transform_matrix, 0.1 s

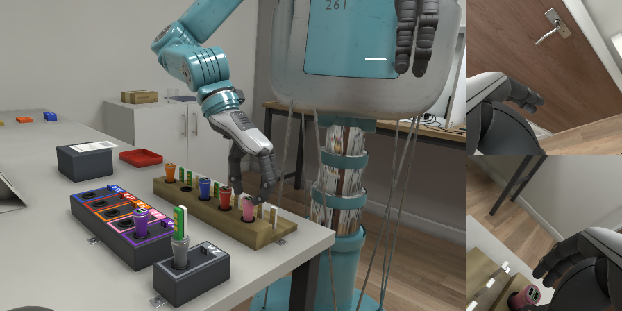R 422 -112 88, 0 0 -100, 40 92 0, 32, tips 15 23 124, 24 70 125, 6 71 125. L 464 92 310, 0 0 -100, -100 0 0, 96, tips 15 12 123, 21 -106 124, 4 -106 125. Base. Camera 947 70 313, -89 -36 -28, -39 92 4
right matrix: -0.918 0.396 0.003 0.422 0.396 0.918 -0.003 -0.112 -0.004 -0.002 -1.000 0.088; gripper: 0.032; thumb: 0.015 0.023 0.124; index: 0.024 0.070 0.125; middle: 0.006 0.071 0.125
left matrix: 0.000 -1.000 -0.001 0.464 -1.000 0.000 0.000 0.092 0.000 0.001 -1.000 0.310; gripper: 0.096; thumb: 0.015 0.012 0.123; index: 0.021 -0.106 0.124; middle: 0.004 -0.106 0.125
base: 0.000 0.000 0.000

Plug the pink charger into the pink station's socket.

right matrix: -0.918 0.396 0.003 0.422 0.396 0.918 -0.004 -0.112 -0.005 -0.003 -1.000 0.079
